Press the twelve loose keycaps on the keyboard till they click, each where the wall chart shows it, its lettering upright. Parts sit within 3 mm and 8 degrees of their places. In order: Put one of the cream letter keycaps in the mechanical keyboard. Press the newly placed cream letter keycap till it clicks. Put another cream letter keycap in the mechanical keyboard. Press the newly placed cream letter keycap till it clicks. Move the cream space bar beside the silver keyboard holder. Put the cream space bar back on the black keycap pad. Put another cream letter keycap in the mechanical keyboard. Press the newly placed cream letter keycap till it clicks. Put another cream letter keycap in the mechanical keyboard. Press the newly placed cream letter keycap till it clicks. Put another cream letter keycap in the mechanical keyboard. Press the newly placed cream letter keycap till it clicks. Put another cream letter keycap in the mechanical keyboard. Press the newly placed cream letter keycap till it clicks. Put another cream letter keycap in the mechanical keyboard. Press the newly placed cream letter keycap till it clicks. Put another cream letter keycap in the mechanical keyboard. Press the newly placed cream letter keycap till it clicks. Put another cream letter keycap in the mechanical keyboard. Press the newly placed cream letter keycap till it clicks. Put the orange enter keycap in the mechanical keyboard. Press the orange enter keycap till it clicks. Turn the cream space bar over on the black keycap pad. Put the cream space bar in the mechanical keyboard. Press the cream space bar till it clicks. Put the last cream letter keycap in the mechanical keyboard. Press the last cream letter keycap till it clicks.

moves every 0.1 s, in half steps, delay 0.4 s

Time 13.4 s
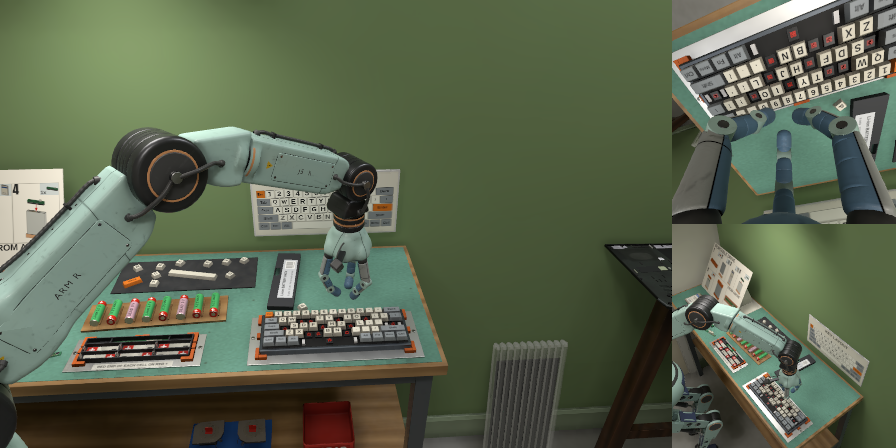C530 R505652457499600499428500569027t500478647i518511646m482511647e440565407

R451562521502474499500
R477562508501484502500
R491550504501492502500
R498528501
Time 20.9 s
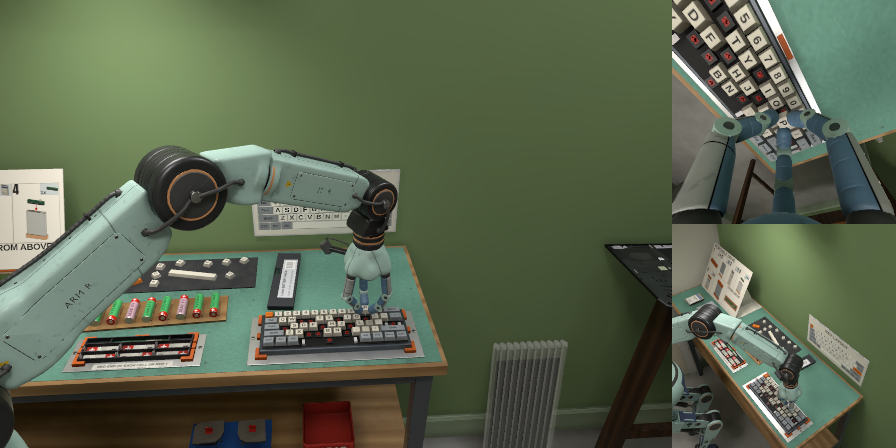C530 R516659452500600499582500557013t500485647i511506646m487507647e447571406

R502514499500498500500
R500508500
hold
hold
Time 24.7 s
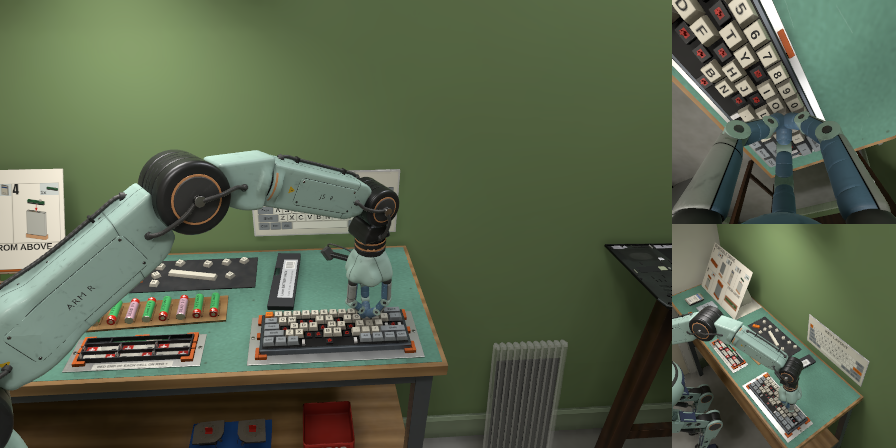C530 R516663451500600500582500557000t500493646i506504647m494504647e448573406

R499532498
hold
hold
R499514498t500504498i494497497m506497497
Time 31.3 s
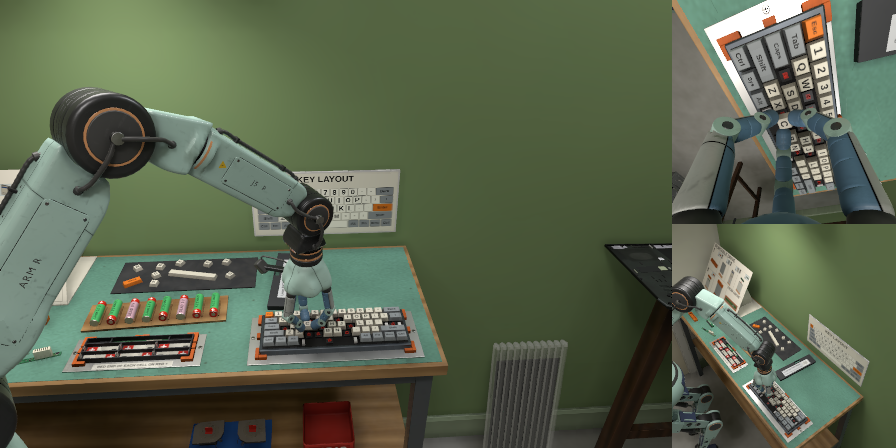C530 R487661440499600500570500572014t500484646i512507646m487507646e428550399

hold
Rt500502499i499499499m502499499
R500498500t500501500i499500500m501500500
Rt500498500i502501500m498501500
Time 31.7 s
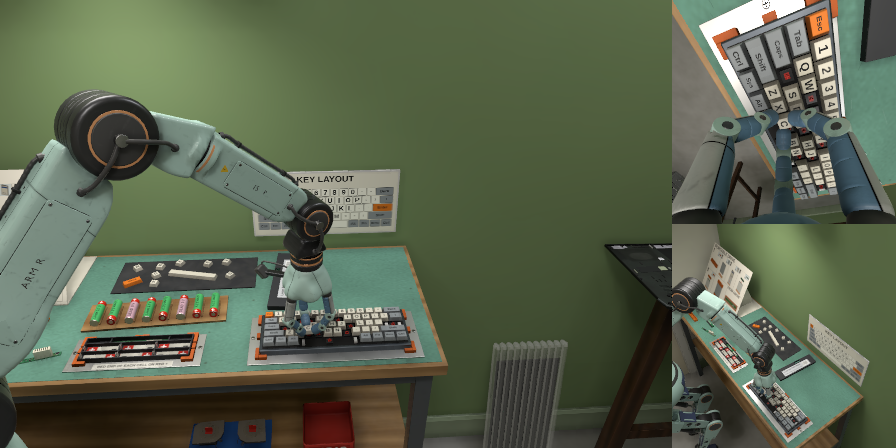C530 R487663440500600500570500572014t500484646i512507646m487507646e428550400

Rt500497500i503501500m497501500
Ri502501500
Ri502501500
Ri501501500m499501500
Ri501501500
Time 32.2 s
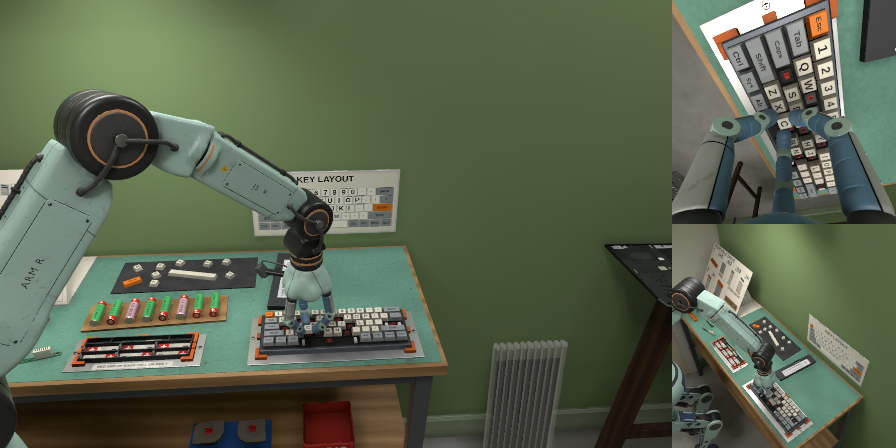C530 R487663440500600500570500572017t500483647i513507646m486508647e428550400

Ri501501500
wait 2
R500498500t500505500i496498500m505498500
R500494500
R502496499t500505500i496498500m505498500
Rt500505500i496498500m505497500
R503502501t500505500i496498500m505497500
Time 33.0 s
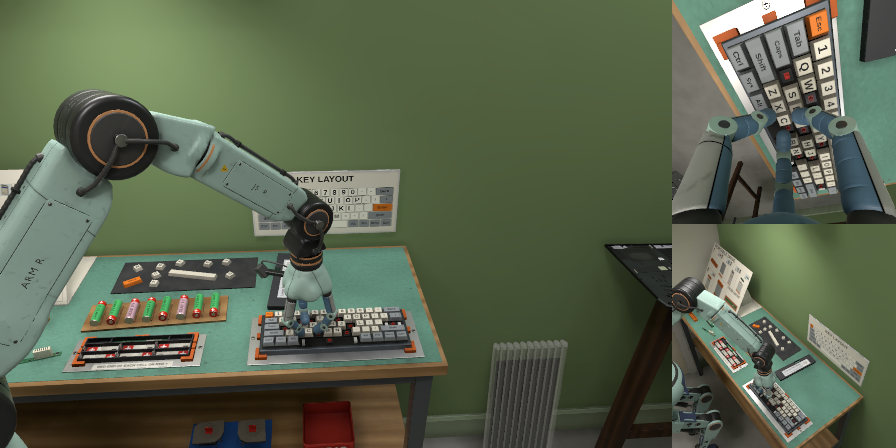C530 R487663440500600500570500572022t500481647i516509646m484509647e428550400

R503502501t500505500i496498500m505497500
Rt500505500i496498500m505497500
R502502499t500505500i496498500m505497500
R500508500i496497500
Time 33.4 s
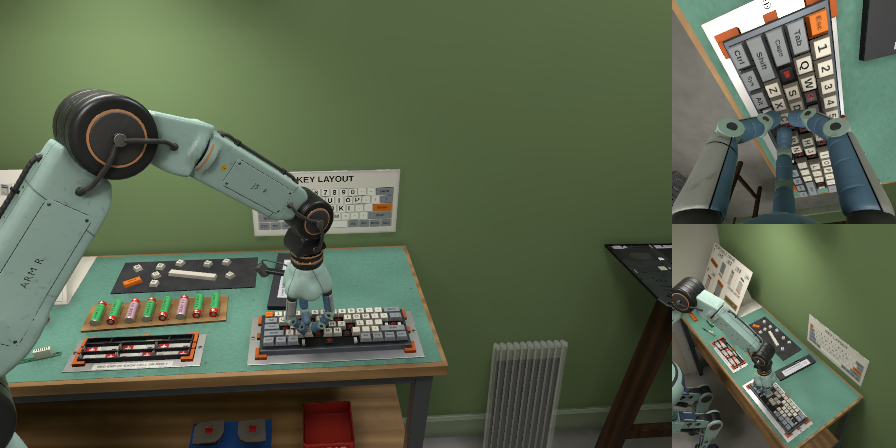C530 R487662440500600500570500572009t500488647i511506647m490506647e428550400

R500516500t500502499i498499499m503498498
R500524500t500505497i494496496m506496496
R500530500t500507496i491495494m509494494
Ri491495495m508494496
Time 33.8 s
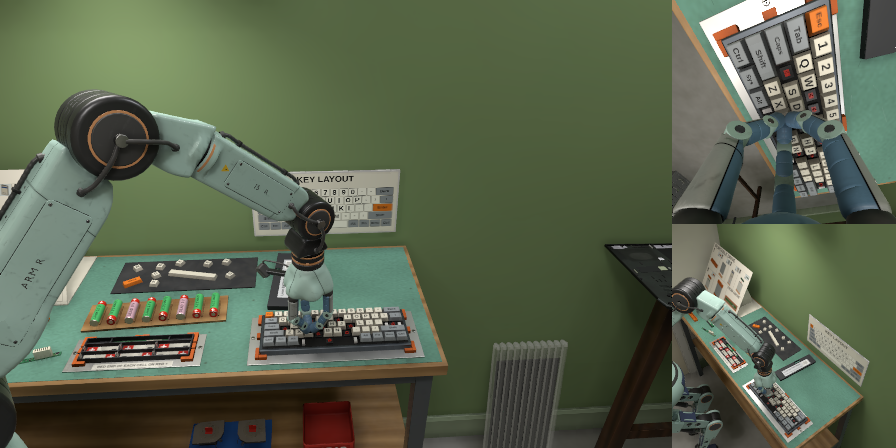C530 R487662440500600500570500572000t500493648i508505647m494504648e429550400

hold
hold
R499508498t500504498i493496496m506495497
R495488503t500494500i503502498m496501499
R471464522500498500500t500483500i513507499m484508500
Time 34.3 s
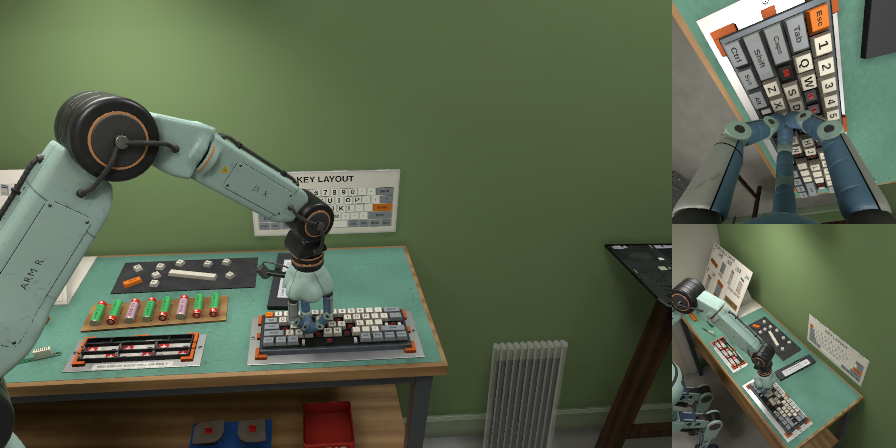C530 R488663440500600500570500572000t500494646i508505647m495504646e429551400

R444446542500494500500t500481500i517510500m481510500
R420458561500488500500t500484500
R408478574500480500500t500492500
R399490580500474500500
R399496580501470502500
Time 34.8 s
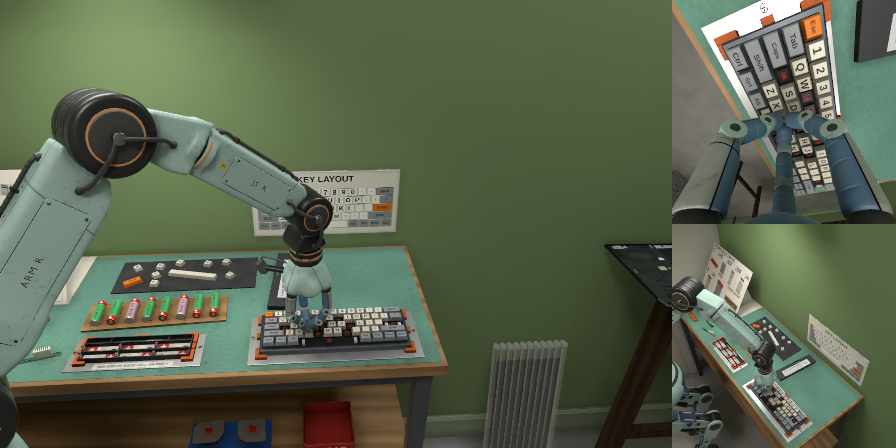C530 R485660442500600500569500572008t500487646i511506645m491506646e426549399

R399500580501470502500
R399500583501470502500
R398502581501470502500
R398502581501468502500
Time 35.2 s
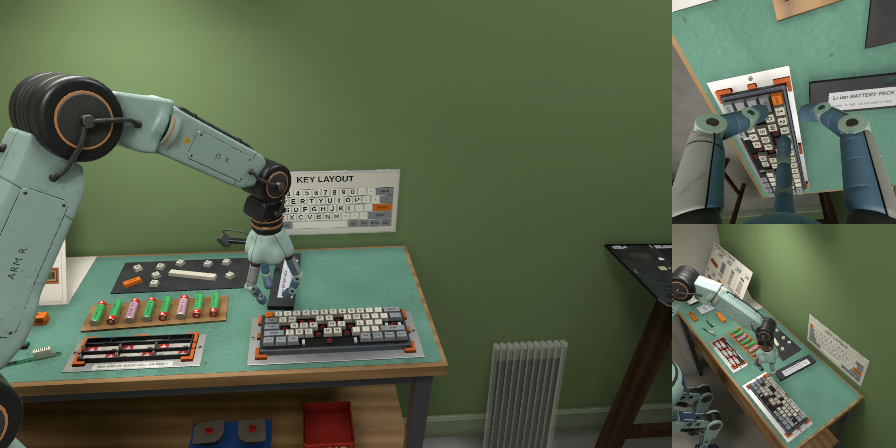C530 R465653457501600500558500581041t500472647i525514646m476514647e415545402

R401508579501470502500
R403518578501474502500
R414534570500480500500
R427550559500486500500
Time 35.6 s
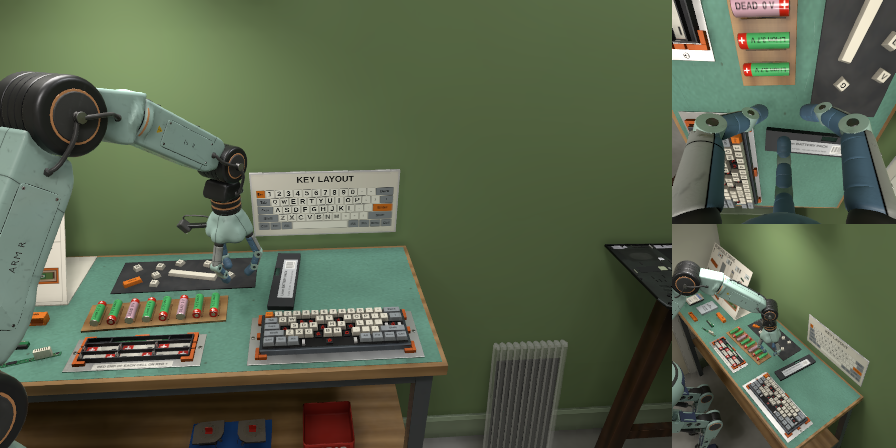C530 R442653475500600500538500593041t500472647i525514646m475514647e408547409

R456554535
R481548515501498502500
R496526505
hold
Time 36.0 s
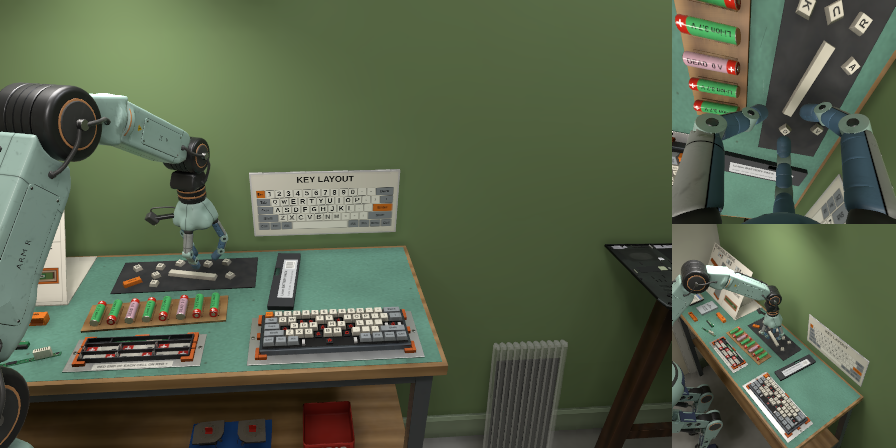C530 R421657492501600499519500598041t500472647i525514646m475514647e401554418

hold
hold
hold
R500506500t500505500i496498500m505497500
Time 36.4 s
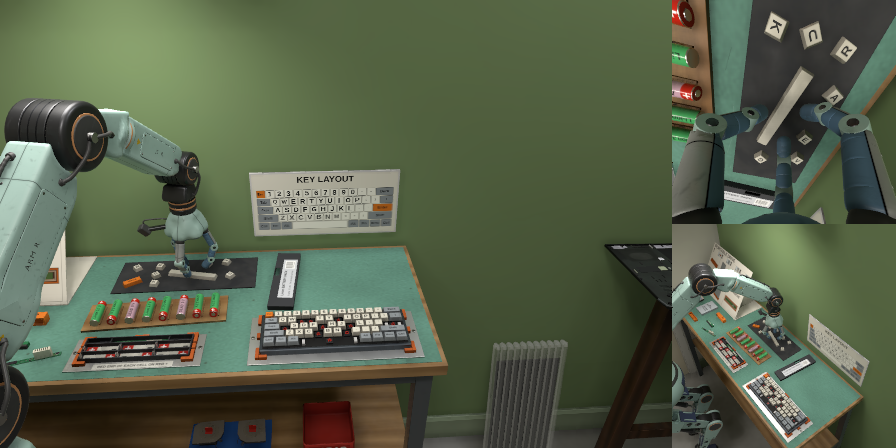C530 R415667497500600499516501599041t500472647i525514646m475514647e399560424

R500514500
R500514500t500505500i496498500
R500512500t500505500i496498500m505497500
R500508500t500505500i496498500m505497500
Rt500505500i496498500m505497500
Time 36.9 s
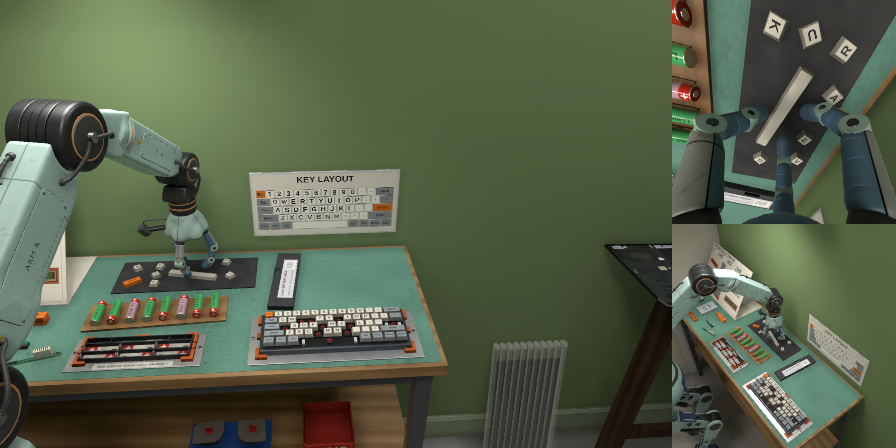C530 R415667497500600500516500599040t500473647i524514646m476514647e399560424

R500502500t500505500i496498500m505497500
Rt500503500i496498500m505497500
Rt500499500i496497500m505497500
Ri496497500m506496499
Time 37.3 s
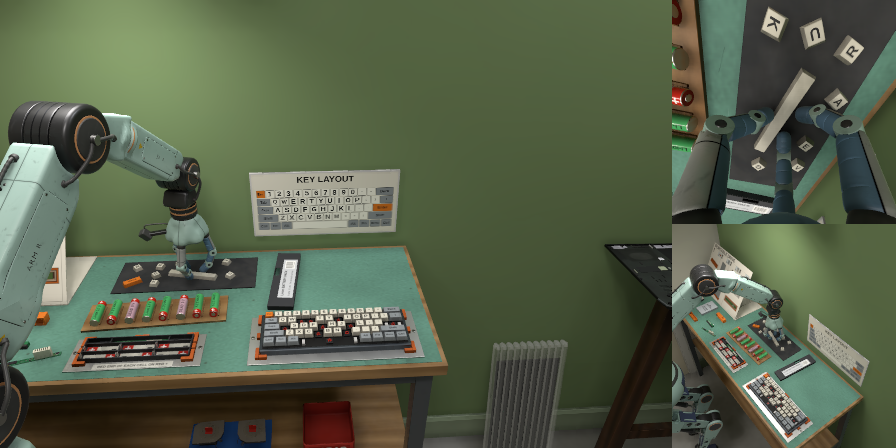C530 R415670497500600500516500599026t500480647i519511646m482510647e400561425

Ri495497500m507496499
Ri495497500m507496499
Ri495497499m507496498
Ri495496499m508495498
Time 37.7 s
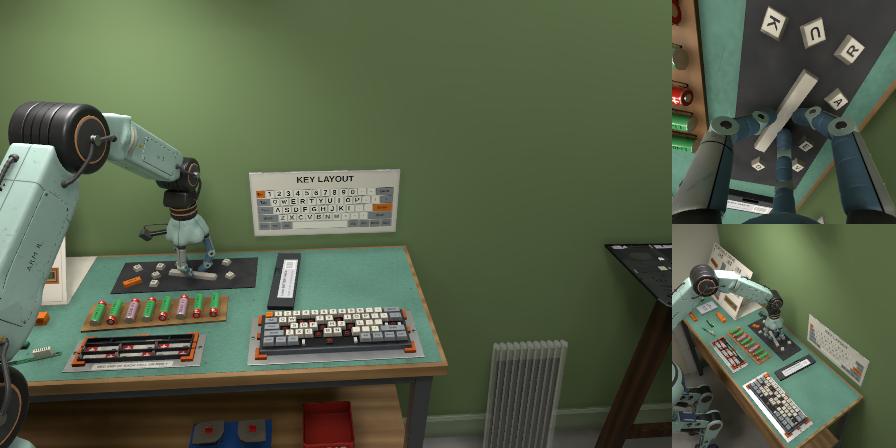C530 R415670497500600500516500599020t500481647i516510647m485509648e400561425

Ri495496499
Rt500502499i495497499
Ri495496499
Rt500505498i496497497m506496496
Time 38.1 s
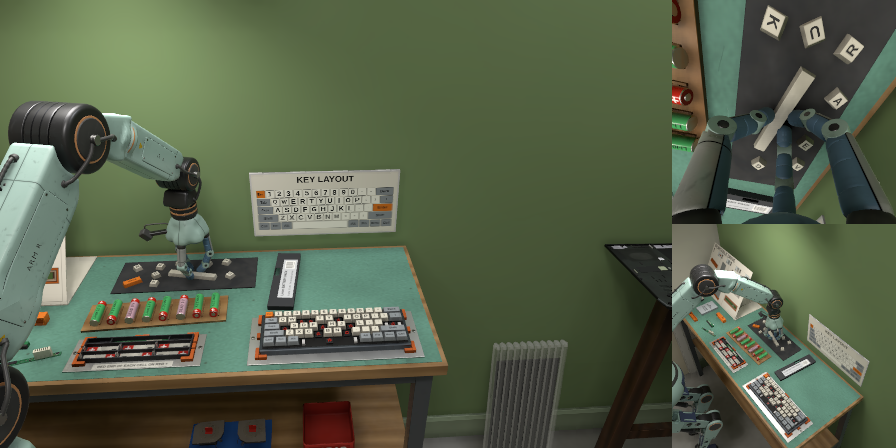C530 R415670497500600500516500599015t500479647i511507647m490507648e400561425

R499500498
R499484498
R505464497
R523444484502498499500m504496498
R545432470
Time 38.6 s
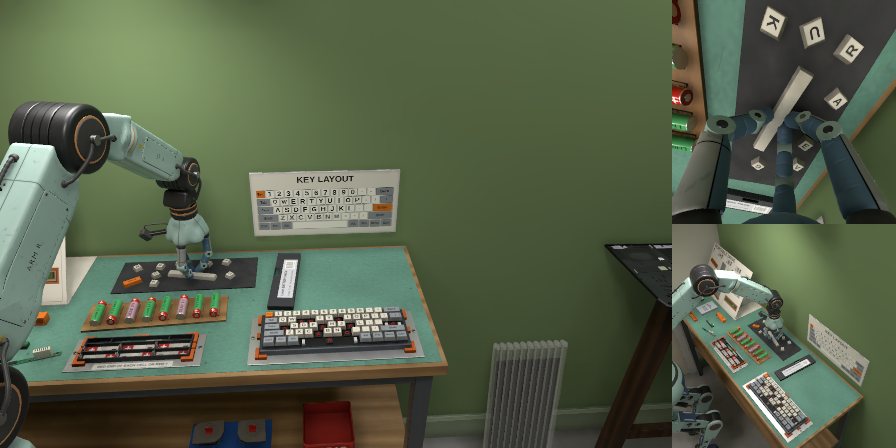C530 R415670497500600500516500599010t500479647i507505647m493505648e400561425

R572442449500496500500
R587464436498494501500
R599480428498492501500
R601490427500492500500
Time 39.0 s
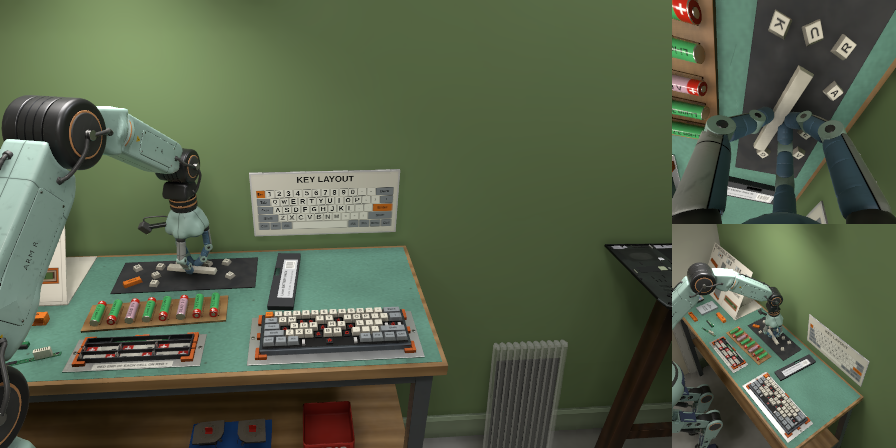C530 R417663496500600500515500599010t500479647i508505646m494505647e400557422

R602496426500492500500
R601498427499492498500
R601502427499492498500
R602500429500490500500
